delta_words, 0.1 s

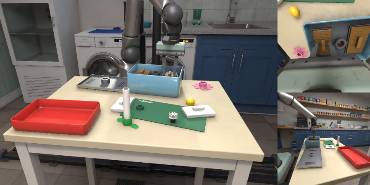R 126 273 813, 0 100 0, -96 0 26, 31. Camera 360, 0 41 91, 100 1 0

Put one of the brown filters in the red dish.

R down 3 tipaway 0
